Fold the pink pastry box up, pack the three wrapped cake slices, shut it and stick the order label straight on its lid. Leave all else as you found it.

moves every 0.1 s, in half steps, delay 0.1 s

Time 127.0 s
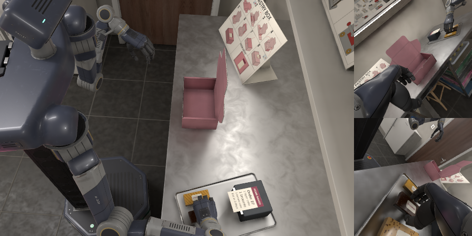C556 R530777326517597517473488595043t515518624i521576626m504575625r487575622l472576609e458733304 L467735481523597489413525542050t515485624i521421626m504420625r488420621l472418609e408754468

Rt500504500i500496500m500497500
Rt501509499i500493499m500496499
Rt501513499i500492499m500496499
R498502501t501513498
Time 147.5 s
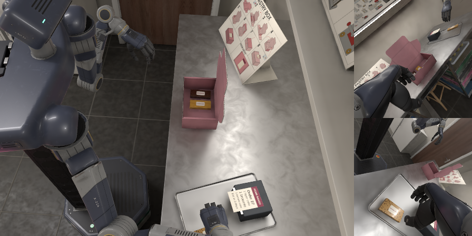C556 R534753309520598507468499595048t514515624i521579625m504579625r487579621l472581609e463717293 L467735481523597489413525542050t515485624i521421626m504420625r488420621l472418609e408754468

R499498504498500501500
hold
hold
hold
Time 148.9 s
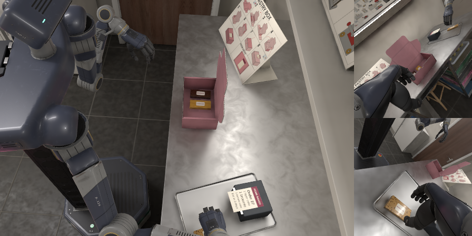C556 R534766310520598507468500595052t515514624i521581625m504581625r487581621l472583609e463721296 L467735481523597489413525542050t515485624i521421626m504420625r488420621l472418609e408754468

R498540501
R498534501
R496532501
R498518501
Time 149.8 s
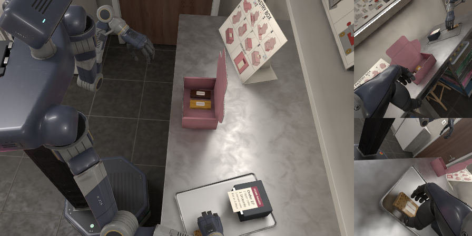C556 R534777310520598507468500595052t515513624i521581625m504581625r487581621l472583609e463725299 L467735481523597489413525542050t515485624i521421626m504420625r488420621l472418609e408754468

R499504503i500488500l500489500
R499504503t500503500i500499500m501500500r500495500l500494500
Rt500508498i500499499m500502499
Rt501514497i500497499m500501499
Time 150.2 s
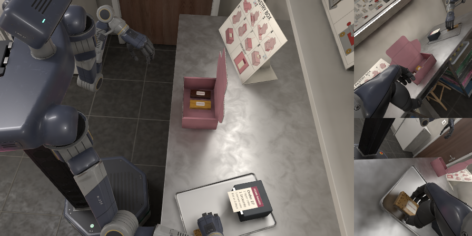C556 R534778310520598507467500595041t515517625i521574626m504574626r487571621l472573609e463725299 L467735481523597489413525542050t515485624i521421626m504420625r488420621l472418609e408754468

Ri500495499m500498499r500499500
Rt501513498i500492499m500496500l500499500
Rt500512498
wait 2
R498482501t500513498e499490490
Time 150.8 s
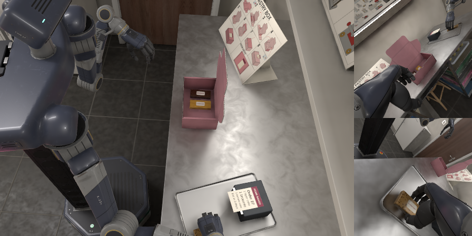C556 R534778310520598507467500595040t515519624i521575625m504575625r487572621l472572609e463725299 L467735481523597489413525542050t515485624i521421626m504420625r488420621l472418609e408754468

R498458501
R498422501
R496396506
R496394527500502500500
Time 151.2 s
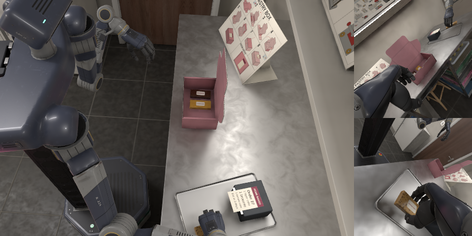C556 R534766310520598507468500595040t515520624i521575625m504576626r487571621l472572609e463722296 L467735481523597489413525542050t515485624i521421626m504420625r488420621l472418609e408754468

R497414556500504500500
R498450587498506501500e502508508
R498482610498510501500e502522518
R496496619500510500500e505530528
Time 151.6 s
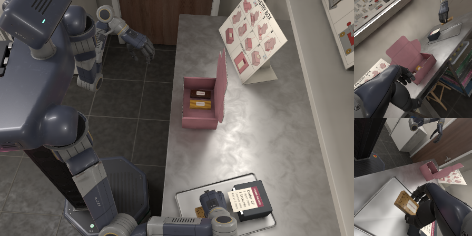C556 R534751324520598505471501596040t515520624i521575625m504576626r487571621l472572609e463721296 L467735481523597489413525542050t515485624i521421626m504420625r488420621l472418609e408754468

R496500619500510500500m500495499e510528530
R496500617500510500500e514524531
R496498617502510499500e519520534
R498498618502510499500e524514534
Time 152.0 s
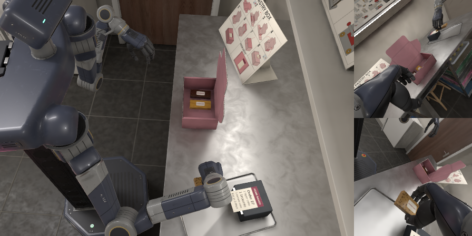C556 R534751350520598502479502598040t515520624i521575625m504575626r487571621l472572609e465727302 L467735481523597489413525542050t515485624i521421626m504420625r488420621l472418609e408754468

R497498616500510500500
R496498617499510498500
R496500617499510498500
R497500616500510500500
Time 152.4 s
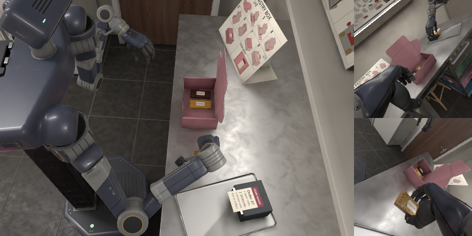C556 R534751377521598500487502599040t515520624i521575625m504575626r487571621l472572609e471730310 L467735482523597489413525542050t515485624i521421626m504420625r488420621l472418609e408754468

R497498616500510500500e543492547
R497498614499510498500e544486551
R497498614499508498500e544486557
R497498616501510497500e544484566
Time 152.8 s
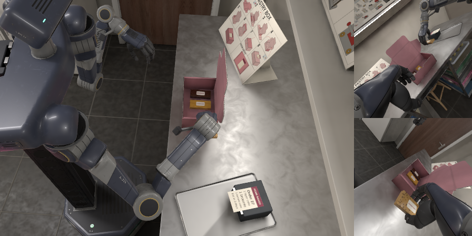C556 R533751403520598498494503600040t515520624i521575625m504575626r487571621l472572609e481728321 L467735482523597489413525542050t515485624i521421626m504420625r488420621l472418609e408754468

R497500616502510499500e540482571
R499502614500510500500e536478579
R499510608499510498500e530480579
R499544580
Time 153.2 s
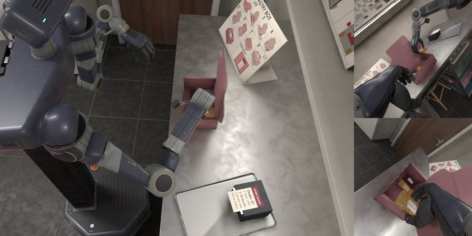C556 R533751428520598496502504600040t515520624i521575625m504575626r487571621l472572609e490724337 L467735482523597489413525542050t515485624i521421626m504420625r488420621l472418609e408754468

R498580547501504497500
R500584519
R501572502
R500560494
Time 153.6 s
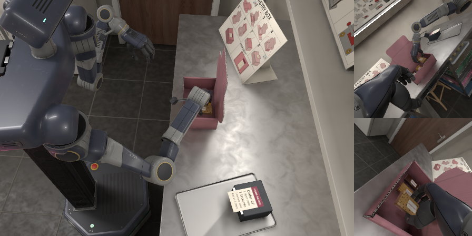C556 R533767439521598496504504600040t515520624i521575625m504575626r487571621l472572609e489727347 L467735482523597489413525542050t515485624i521421626m504420625r488420621l472418609e408754468

R500550494500500500500
R499536496
R499524498
R497512499
